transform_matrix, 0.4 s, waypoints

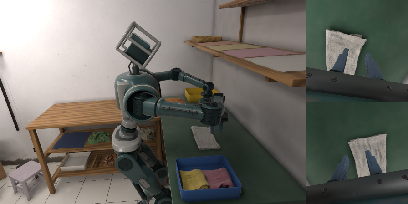R 471 -97 119, -1 -1 -100, -100 4 1, 40. L 495 128 119, 0 -1 -100, 99 -15 0, 40. Base. Camera 55 -1073 723, 5 93 -36, 99 -8 -7
right matrix: -0.035 -0.999 -0.012 0.471 -0.999 0.036 -0.006 -0.097 0.006 0.012 -1.000 0.119; gripper: 0.040
left matrix: 0.147 0.989 0.001 0.495 0.989 -0.147 -0.007 0.128 -0.007 0.002 -1.000 0.119; gripper: 0.040
base: 0.000 0.000 0.000

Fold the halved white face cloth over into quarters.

right matrix: 0.423 -0.906 0.011 0.443 -0.905 -0.424 -0.038 -0.053 0.039 0.006 -0.999 0.113
left matrix: 0.580 0.814 -0.024 0.507 0.813 -0.581 -0.036 0.127 -0.043 0.001 -0.999 0.110
base: 0.000 0.000 0.001
